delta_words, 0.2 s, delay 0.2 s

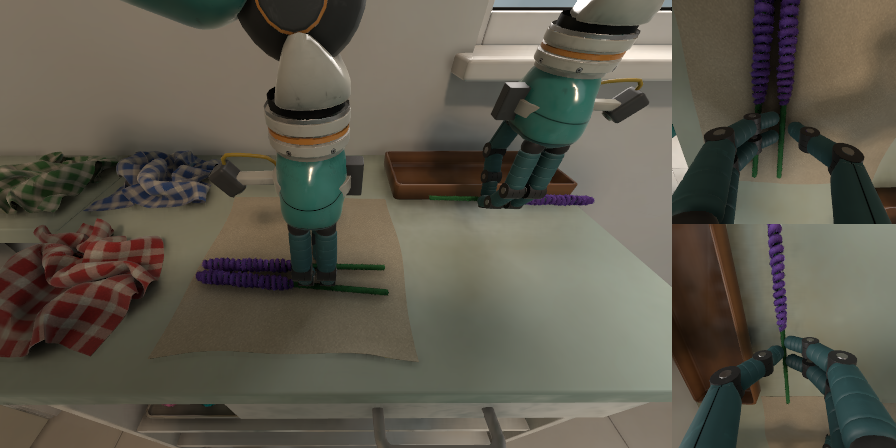R 207 192 274, 1 99 11, -3 11 -99, 1, tips 0 -9 145, 12 9 146, -12 9 146. L -20 229 192, 0 100 5, 1 -5 100, 9, tips 0 13 145, 12 -13 146, -12 -13 146. Base. Head 0 42. Camera 1049, 0 67 74, 100 0 0

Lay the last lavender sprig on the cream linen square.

R right 0 close 1t500505498i500497499m500497499 L left 4 up 29 open 7t500504500i500498500m500497500
